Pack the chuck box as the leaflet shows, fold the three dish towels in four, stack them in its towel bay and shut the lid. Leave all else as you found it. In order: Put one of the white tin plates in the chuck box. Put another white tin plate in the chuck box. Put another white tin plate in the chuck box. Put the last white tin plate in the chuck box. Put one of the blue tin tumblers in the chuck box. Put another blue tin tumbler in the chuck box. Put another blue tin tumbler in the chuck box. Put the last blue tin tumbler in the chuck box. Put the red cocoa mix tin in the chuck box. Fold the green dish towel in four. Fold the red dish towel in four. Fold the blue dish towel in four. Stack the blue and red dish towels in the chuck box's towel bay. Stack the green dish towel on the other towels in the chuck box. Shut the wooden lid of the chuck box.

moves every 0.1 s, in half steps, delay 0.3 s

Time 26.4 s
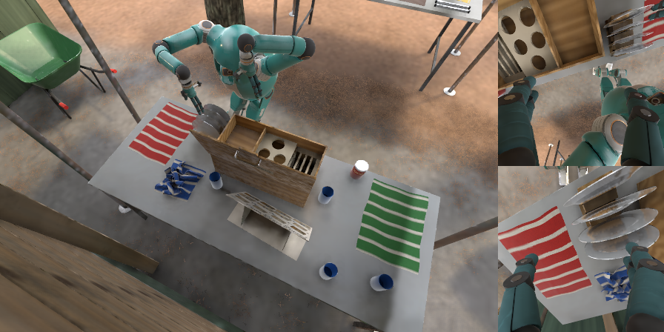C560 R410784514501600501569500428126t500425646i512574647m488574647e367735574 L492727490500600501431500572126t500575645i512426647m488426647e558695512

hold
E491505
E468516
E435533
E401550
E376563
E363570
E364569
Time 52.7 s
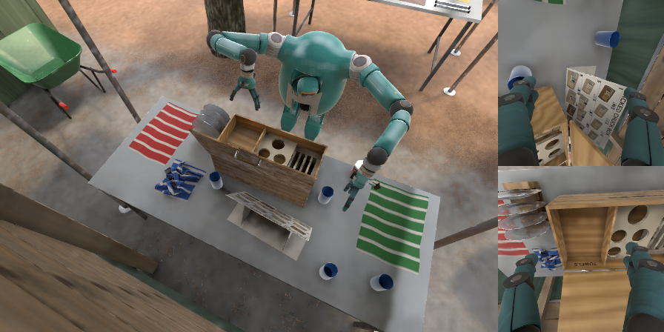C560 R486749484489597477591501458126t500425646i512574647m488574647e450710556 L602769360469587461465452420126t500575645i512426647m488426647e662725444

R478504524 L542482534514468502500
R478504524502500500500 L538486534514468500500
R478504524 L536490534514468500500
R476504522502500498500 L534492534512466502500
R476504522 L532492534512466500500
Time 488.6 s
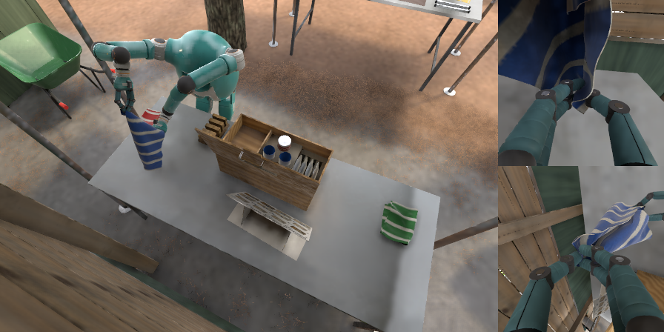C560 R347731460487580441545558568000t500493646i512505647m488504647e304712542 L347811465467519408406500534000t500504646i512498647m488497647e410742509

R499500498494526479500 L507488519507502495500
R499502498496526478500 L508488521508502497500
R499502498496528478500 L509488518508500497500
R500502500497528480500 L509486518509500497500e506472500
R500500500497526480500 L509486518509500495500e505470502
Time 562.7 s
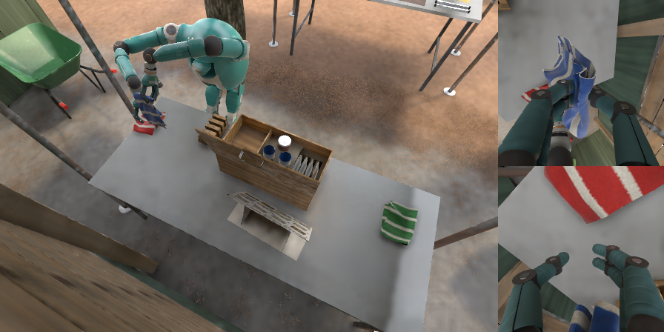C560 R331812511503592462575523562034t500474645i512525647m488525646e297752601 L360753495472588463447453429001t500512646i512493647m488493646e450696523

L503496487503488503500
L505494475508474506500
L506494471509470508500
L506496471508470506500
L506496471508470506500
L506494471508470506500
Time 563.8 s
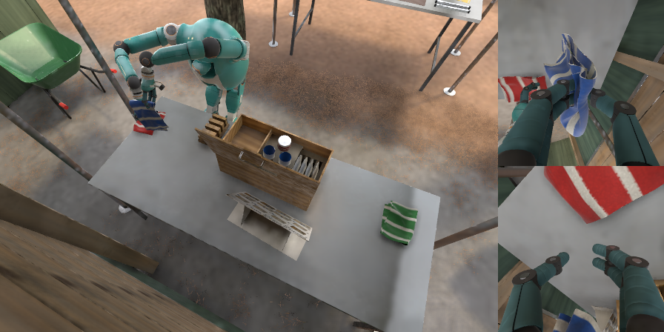C560 R331812511503592462575523562034t500474645i512525647m488525646e297752601 L362750484478590463484459410001t500512646i512493647m488493646e448698522

L505496473508470506500
L506496474506470508500
L505494475508470509500
L504494477508470509500
L504496477506470508500
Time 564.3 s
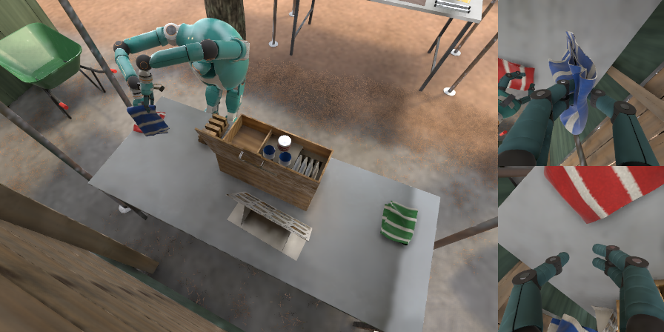C560 R331812511503592462575523562034t500474645i512525647m488525646e297752601 L364749477482592464512466407001t500511646i512493647m488493646e445701522

L504496477505470510500
L502496479505470510500
L504496480505472510500
L503496481505472510500
L503496481507470511500
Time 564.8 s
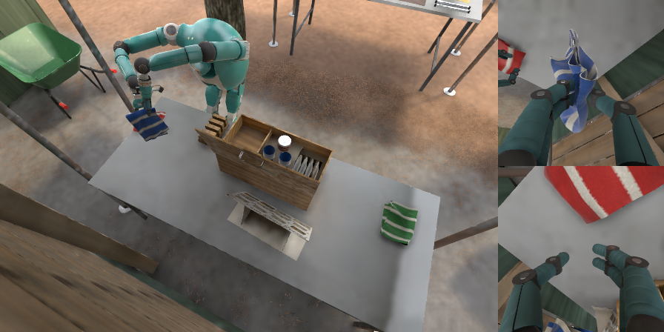C560 R331812511503592462575523562034t500474645i512525647m488525646e297752601 L365748471484592465541475412001t500511646i512493647m488493646e442703522

L501496483507470511500
L503496484505470510500
L503496484504470511500
L501496483504470511500
L501498483504470511500
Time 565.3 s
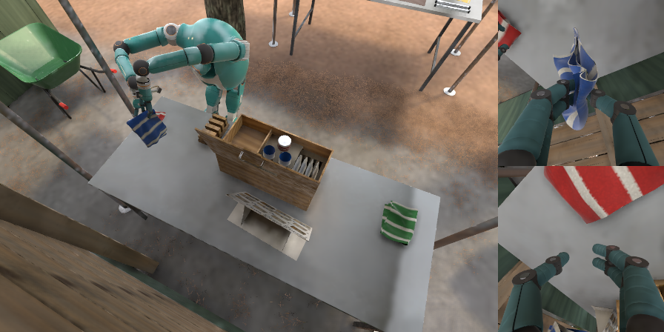C560 R331812511503592462575523562034t500474645i512525647m488525646e297752601 L366747466484593466565484426001t500511646i512493647m488493646e439706522

L501498483505472510500
L503496484505474510500
L501498490502482507500
hold
hold
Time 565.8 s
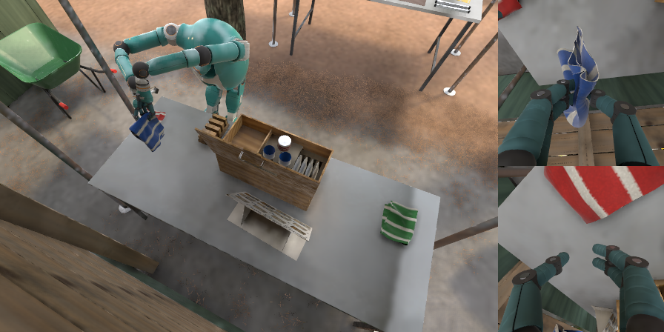C560 R331812511503592462575523562034t500474645i512525647m488525646e297752601 L366746461484593466584495446001t500511646i512493647m488493646e435709523

hold
hold
hold
L501498498
hold
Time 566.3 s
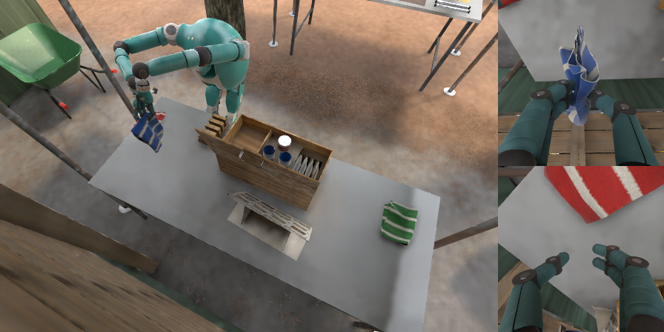C560 R331812511503592462575523562034t500474645i512525647m488525646e297752601 L366746461484593466587497451001t500511646i512493647m488493646e434710523

hold
hold
E506497
E527489
E556477
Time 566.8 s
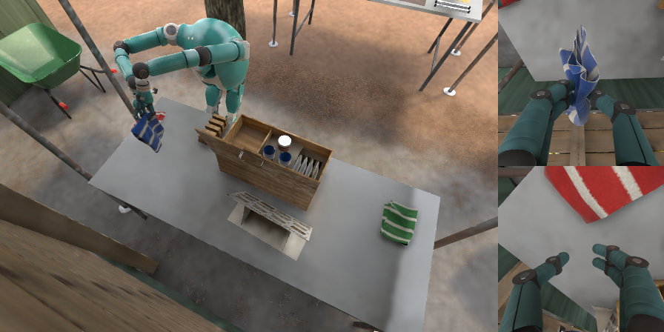C560 R331812511503592462575523562034t500474645i512525647m488525646e297752601 L367745460484593466587496451001t500511646i512493647m488493646e434710523

E581468
E588465
E572472
hold
hold
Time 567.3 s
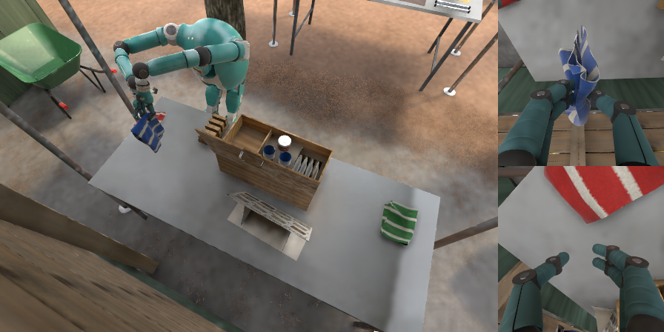C560 R331812511503592462575523562034t500474645i512525647m488525646e297752601 L367745461484593466587496451001t500511646i512493647m488493646e434710523

hold
hold
hold
hold
hold
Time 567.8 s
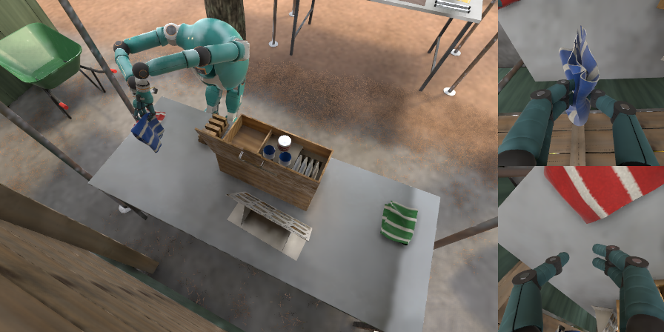C560 R331812511503592462575523562034t500474645i512525647m488525646e297752601 L367745461484593466587496451001t500511646i512493647m488493646e434710523

R512496501490512502500i500499500
R525492502481524502500t500505499i500496499m500497499
R529490502477528502500t500503500i500497500m500497500
R529488502475528503500t500504499i500497499
R531490501475528503500t500509498i500493499m500493499
R531490501477528502500t500501500i500499500m500499500
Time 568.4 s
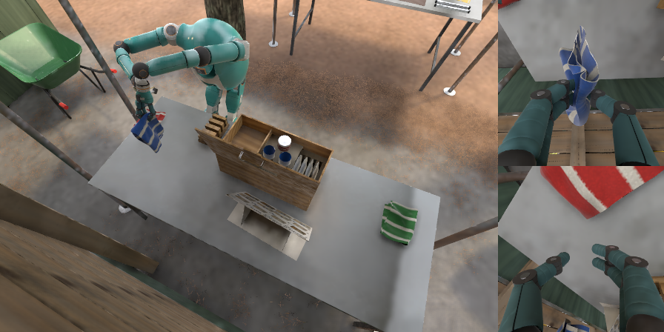C560 R334811511497588453581529550031t500476645i512523646m488524646e297752601 L367745461484593466587496451001t500511646i512493647m488493646e434710523

R530490499477528502500t500506499i500495499m500495499
R533488496474526501500t500496502i500502501m500502501
R534486493473526499500t500497501
R535486490472524497500
R539484484472522495500
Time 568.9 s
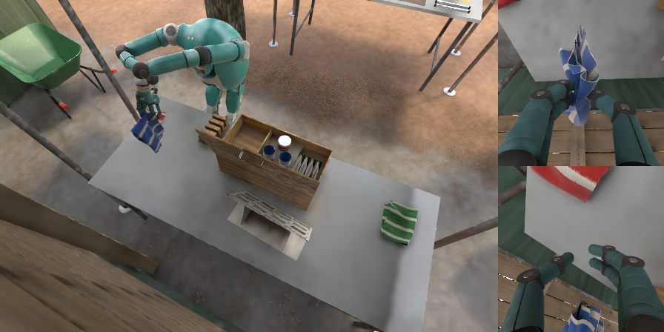C560 R342807510481576438590540520020t500482644i512518646m488519646e298758599 L367745461484593466587496451001t500511646i512493647m488493646e434710523

R542482481471520494500
R544480476470516492500
R545480473467514491500
R544480471466512489500
R545478468466510489500
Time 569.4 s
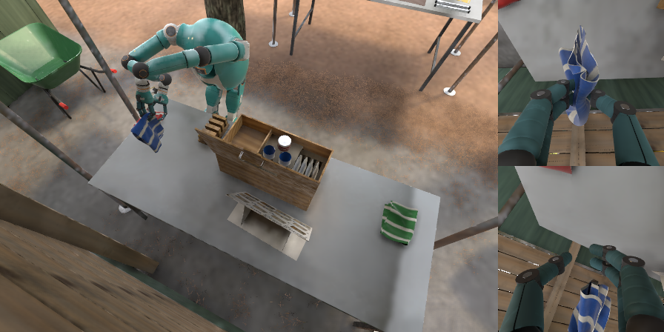C560 R352802506469559425593537490026t500478645i512520647m488521647e304768589 L367745461484593466587496451001t500511646i512493647m488493646e434710523

R544476467466510489500e542528463
R545478468466512489500e546526461
R547478468466512489500
R547478468466510489500
R547480468466510489500
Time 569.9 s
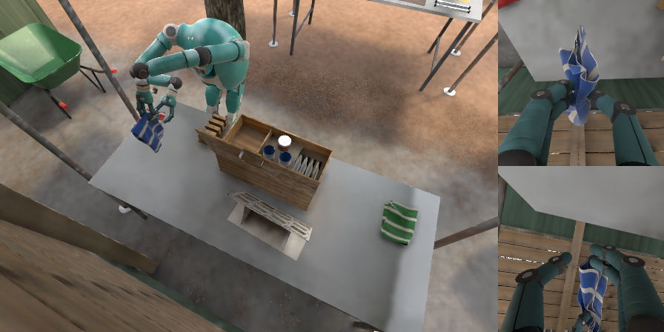C560 R364796497465537414593521471026t500478645i512520647m488521647e315777579 L367745461484593466587496451001t500511646i512493647m488493646e434710523

R542482472469510490500
R527488483481506493500
R508494494493502499500
hold
L500500500
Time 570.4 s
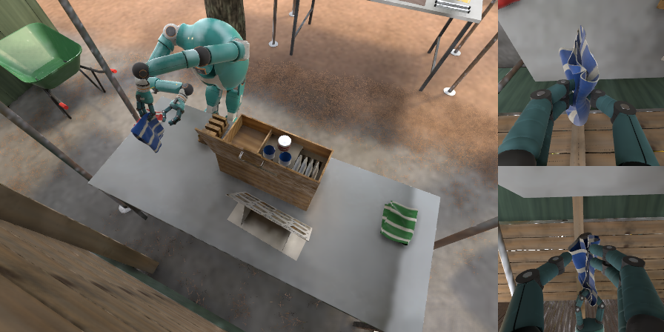C560 R375790489459515410591501458026t500478645i512520647m488521647e329785570 L367745460484593466587496451001t500511646i512493647m488493646e434710523

hold
hold
hold
hold
hold
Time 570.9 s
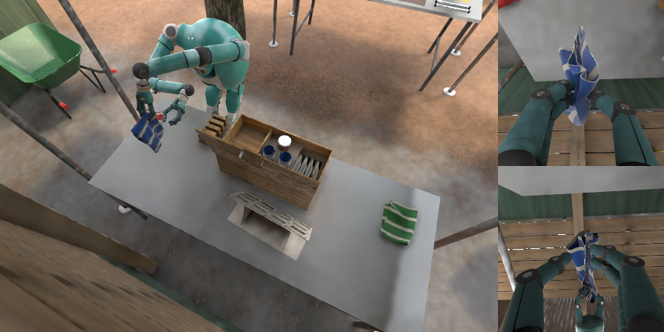C560 R376789489458514410591500458026t500478645i512520647m488521647e331785569 L367745460484593466587496451001t500511646i512493647m488493646e435710523

hold
hold
hold
hold
hold
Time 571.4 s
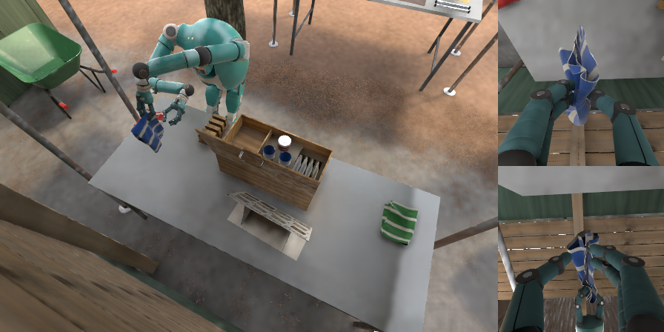C560 R376789489458514410591500458026t500478645i512520647m488521647e331785569 L367745460484593466587496451001t500511646i512493647m488493646e435710523

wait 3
R496502482498498501500
R492502464496496502500
R489502457496496502500 L500500500502500499500
R490502458496496502500
R490502458496494502500e498488495
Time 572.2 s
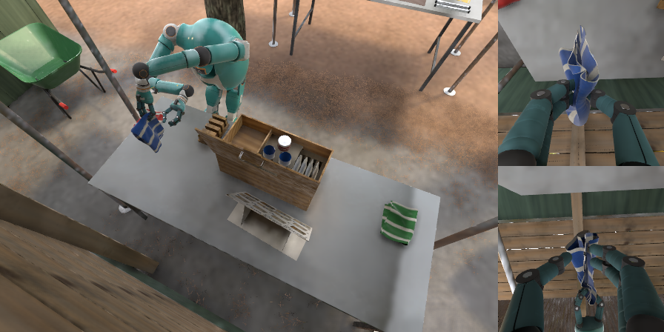C560 R375790486459513410591500459026t500478645i512520647m488521647e331785569 L367745461484593466587496451001t500511646i512493647m488493646e435710523

R490502458496494502500e498486495
R490502458496494502500e500490496
R491502462496496502500e502494495
R494502478e501496497
R498500492498498501500
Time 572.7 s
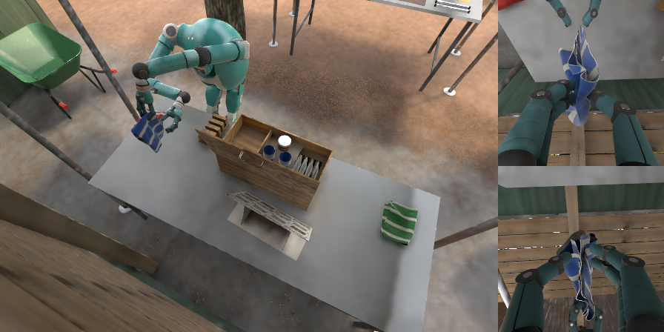C560 R372790475463509408593500462026t500478645i512520647m488521647e331783568 L367745461484593466587497451001t500511646i512493647m488493646e434711523

R500498500
hold
hold
hold
hold
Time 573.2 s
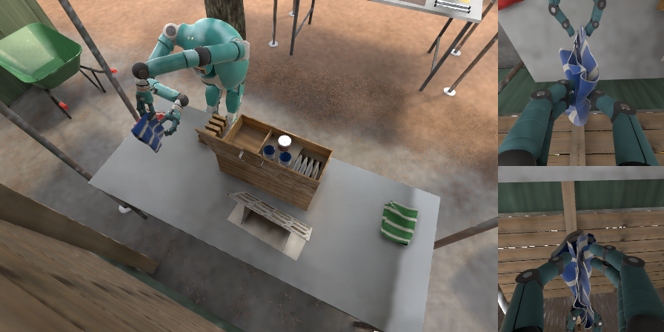C560 R371790471464507407593500464026t500478645i512520647m488521647e331782567 L367745461485593466587497451001t500511646i512493647m488493646e434711523

R500500500
hold
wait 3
R495506489
R490512478501500497500
R488514475
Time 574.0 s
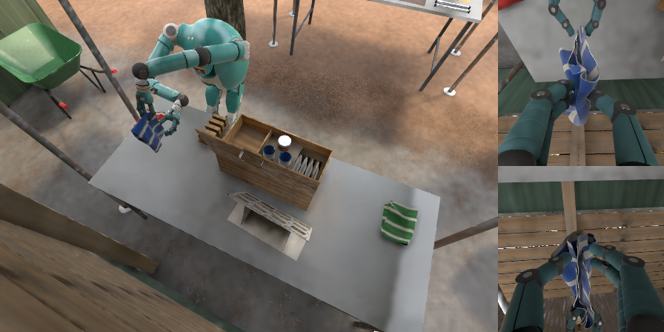C560 R371790470464507407593500464026t500478645i512520647m488521647e331782568 L367745461485593466587497451001t500511646i512493647m488493646e434711523

R489512476
R493506485
hold
R500500500
hold
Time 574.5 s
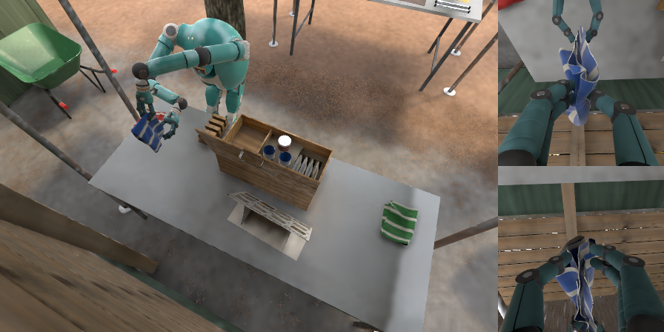C560 R369793466464507407593499464026t500478645i512520647m488521647e332782567 L367745461485593466587497451001t500511646i512493647m488493646e434711523

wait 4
Ri500499500m500499500
Rt500505500i500495500m500495500
hold
Ri500495500m500495500
Rt500505500i500495500m500495500
Rt500505500i500495500m500495500
Ri500495500m500495500
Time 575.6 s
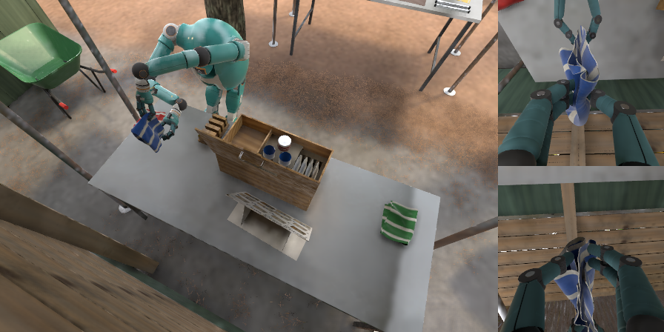C560 R369793465464507407593499464018t500482645i512517647m488517647e332782567 L367745461484593466587497451001t500511646i512493647m488493646e434711523

Rt500505500i500495500m500495500
Rt500505500i500495500m500495500
Ri500495500m500495500
Rt500505500i500495500m500495500
Rt500505500i500495500m500495500
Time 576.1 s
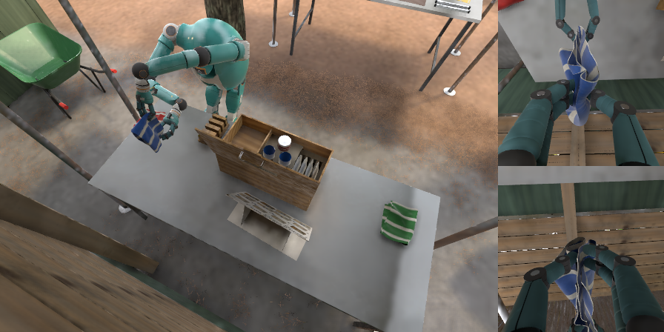C560 R369793465464507407593499464005t500488645i512510647m488511647e332782567 L367745461484593466587497451001t500511646i512493647m488493646e434711523

Rt500505500i500494500m500494500
Rt500506499i500494499m500493499
Rt500509496i500493497m500492497
Rt500521489i500484492m500483491
Rt500530481i500476486m500475486
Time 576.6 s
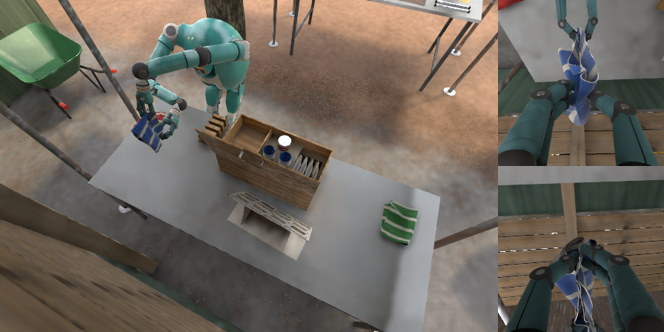C560 R369793465464507407593499464000t500491647i512505648m488507648e332782567 L367745461485593466587497451001t500511646i512493647m488493646e434711523

Rt500531480i500476486m500474485
hold
hold
hold
hold
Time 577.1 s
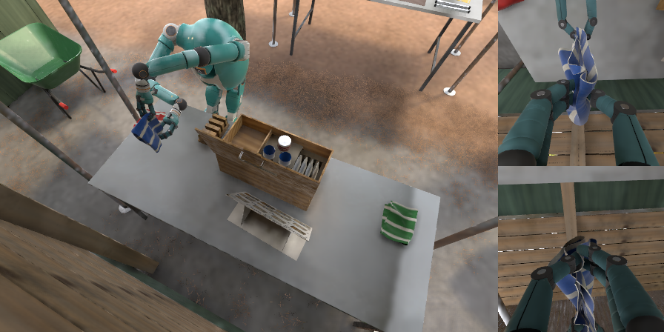C560 R369793465464507407593499464000t500495645i512501646m488504647e332782567 L367746461485593466587497451001t500511646i512493647m488493646e434711523

hold
R489482509507502497500 L510506493
R477462517515504495500 L522514486
R474450521517504494500 L527518483
R474450521517502494500e470456503 L526522484
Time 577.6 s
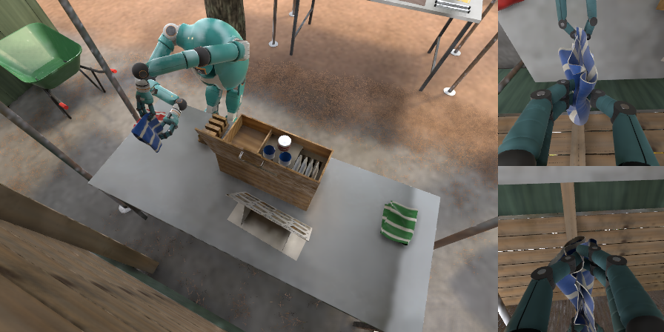C560 R369793465464508407593500464000t500495645i512501646m488504647e332782567 L367746460484593466587497450001t500511646i512493647m488493646e434711523

R472452520517502494500e470454503 L524522485
R472450520517504494500m500477487 L524522485
R474454521519504493500 L526522484
R476450520519504493500 L527520483
R474452521517504494500 L526520484
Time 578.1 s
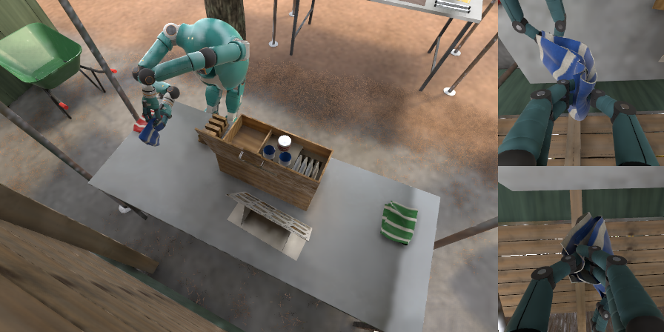C560 R361781471463525411592501462000t500495645i512501646m488503647e324773568 L374751456485593466587496451001t500511646i512493647m488493646e442709518

R473456519517504494500 L524520485e523496494
R485472511 L515512489
hold
hold
hold
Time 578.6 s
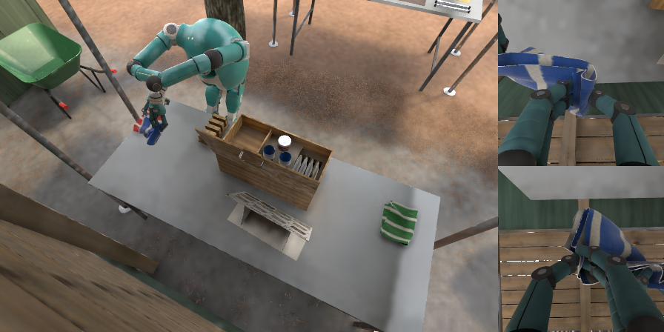C560 R355768476462540417591502459000t500496645i512500646m488503647e320763569 L380757452484593466587497451001t500511646i512493647m488493646e449708515

hold
Lt500486493i500511495m500508496
Lt500500497i500497498m500494499
R496502500500500500500 Lt500517500i500481500m500479501
Lt500523500i500477500m500476501
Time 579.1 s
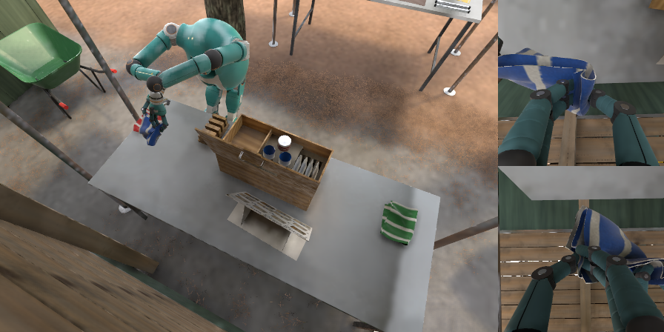C560 R355768476462541417591503459000t500496645i512500646m488503647e320761569 L380757452484593467587497451001t500511646i512492647m488493646e449708515

Lt500523501i500475500m500477501
Lt500512500i500487500m500488500
Lt500503500i500495500
hold
Li500501500
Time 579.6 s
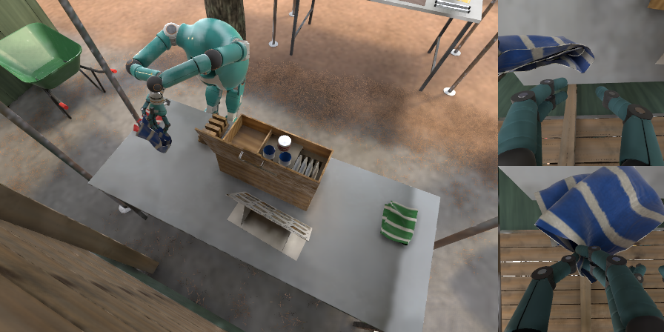C560 R354768476462541417591503459000t500496645i512500646m488503647e319761569 L380756451485593466587497451047t500533646i512469647m488469647e449708515

hold
hold
hold
hold
hold
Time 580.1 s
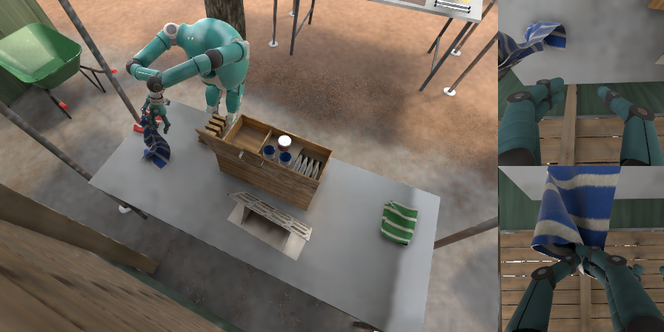C560 R354768476462541417591503459000t500496645i512500646m488503647e319762569 L380756451485593466587496451050t500534646i512467647m488467647e449708515

hold
hold
hold
hold
hold
